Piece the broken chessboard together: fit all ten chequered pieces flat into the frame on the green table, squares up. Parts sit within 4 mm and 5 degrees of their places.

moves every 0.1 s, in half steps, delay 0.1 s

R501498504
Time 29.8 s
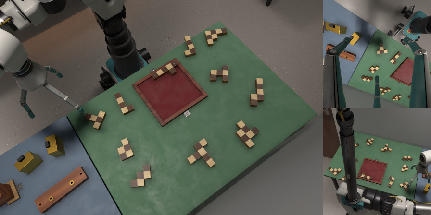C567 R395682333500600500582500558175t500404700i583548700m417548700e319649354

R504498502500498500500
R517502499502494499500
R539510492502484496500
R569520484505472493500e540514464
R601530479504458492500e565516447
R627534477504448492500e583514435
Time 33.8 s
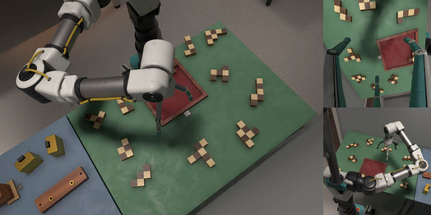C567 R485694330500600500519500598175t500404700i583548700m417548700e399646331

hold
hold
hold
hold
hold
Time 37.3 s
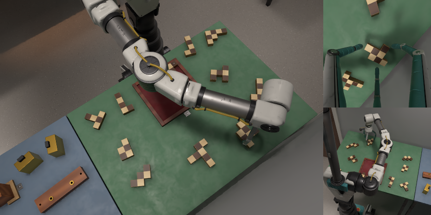C567 R566729321500600500558500419101t500443700i549528700m451529700e478655343

R500498503
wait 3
R498508504
R497518502500500503500
R497528502
R497532502
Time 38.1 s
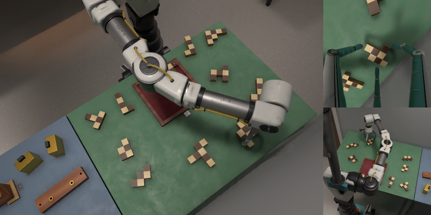C567 R565730321500600500558500419101t500443700i549528700m451529700e478656343

R498528504
R500522503
R500512503
hold
R500500503
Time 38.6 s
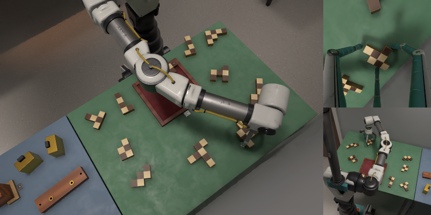C567 R565735321499600500558501419101t500443700i549528700m451529700e479658344

hold
hold
Rt500508500i489494500m511494500
hold
hold
Ri491496499m509496499
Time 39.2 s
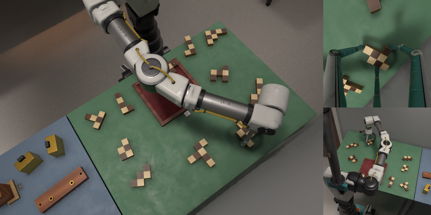C567 R565736321499600500558500419088t500449700i544525700m457525700e479658344

Rt500503499i487494498m513494498
Rt500505499i484492497m516492497
Rt500507499i481492497m519492497
Rt500508499i478492497m522492497
Rt500510499i475493496m524492496
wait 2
R500484503
R500468503
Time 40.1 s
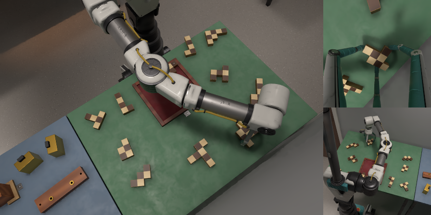C567 R565736321499600500558500419085t500450699i542523699m457523699e479658344

R500446503
R500436503
R500446503
hold
hold
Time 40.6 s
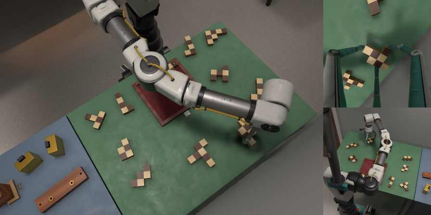C567 R565727321500600500558500419085t500450699i542523699m457523699e479654344

hold
hold
R481494515500508500500
R460494526500520500500
R426494545500534500500
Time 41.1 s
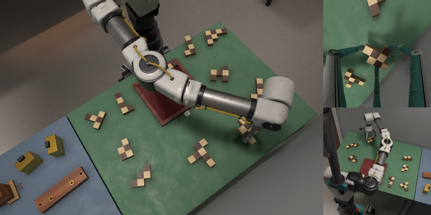C567 R564726321499600500557500418085t500450699i542523699m457523699e478653343

R399496559500546500500
R377496574500558500500
R362498580500566500500
R354496586501570502500
R351498589501570502500
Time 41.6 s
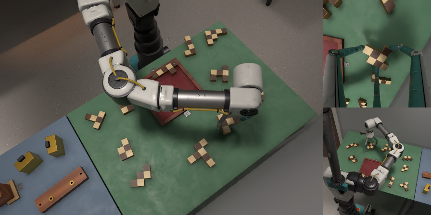C567 R544725333500600499526499403085t500450699i542523699m457523699e457655333

R350498590503570500500
R350498590501572502500
R350498590501572502500
R350498590502572503500
R351498589502572503500
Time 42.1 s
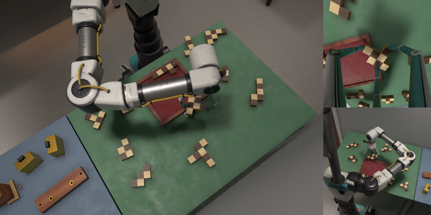C567 R514725350500600499478499402085t500450699i542523699m457523699e431658328

R351496589502572503500
R351496589501572502500
R353498588501570502500
R363498582501564502500
R379498572501556502500e396494526
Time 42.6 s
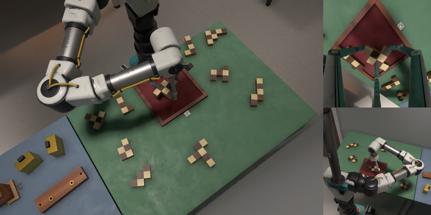C567 R485725367500600499435499424085t500450699i542523699m457523699e408659329

R409502556501544502500e419494523
R438506538501530502500e441496519
R467510523501518502500e464500513
R484510512
hold
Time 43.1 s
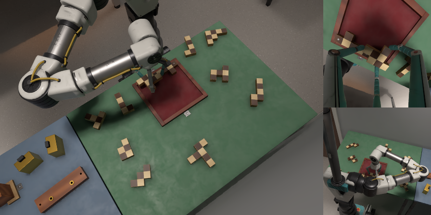C567 R470726375500600500419500442085t500450699i542523699m457523699e394659333

R499502506501500502500
hold
R502498503
hold
hold
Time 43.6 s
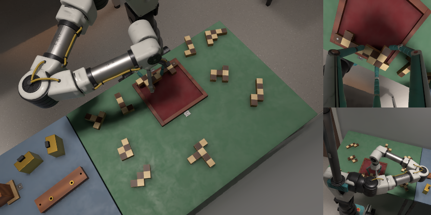C567 R470727376499600500418499442085t500450699i542523699m457523699e393659333

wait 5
R503498500
R502500499
R500500497
R500500497
R502502499
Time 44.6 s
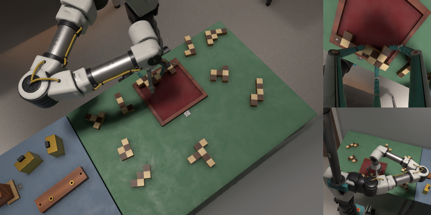C567 R470727375499600500418499442085t500450699i542523699m457523699e393659333

R501506502
R501510502
R500514503
R500516503499502498500
R500518503
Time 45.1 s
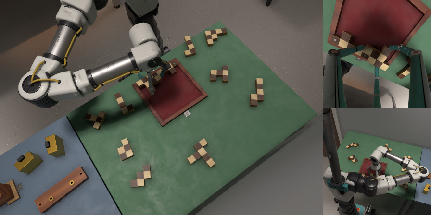C567 R470729375499600501418500442085t500450699i542523699m457523699e393660334

R500518503
R501516504500500500500
R502512503
R502508503
hold
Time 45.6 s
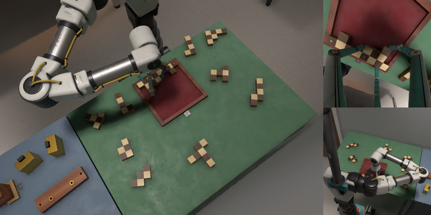C567 R470733375500600500418500443085t500450699i542523699m457523699e392661334

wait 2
R500500503t500501500i497499500m503500500
Rt500501500i499500500m501500500
Rt500499500i500501500m500500501
R500498503t500499500i500501500m499500500
R500492503t500498500i500501500m498501500
R501486504t500498500i501501500
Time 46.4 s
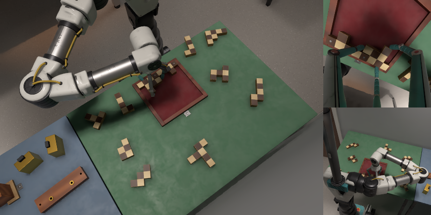C567 R470733375499600501418500443089t500448699i545525700m456523699e392662334

R501474504t500497500i502501500m497502500
R502468503t500498500
R501472502i502501500
Ri501501500m500501500
Rm500502500
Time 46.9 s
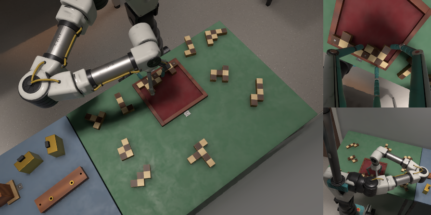C567 R470729375500600500418500443095t500446699i547526700m453525699e392660334

hold
hold
R485488491500502500500t500503501i497499500m503499500
R466482479500504500500t500509501i493496500m508496500
R435482457500508500500t500512500i490494500m510494500
R410488441500512500500t500512500i490494500m510494500
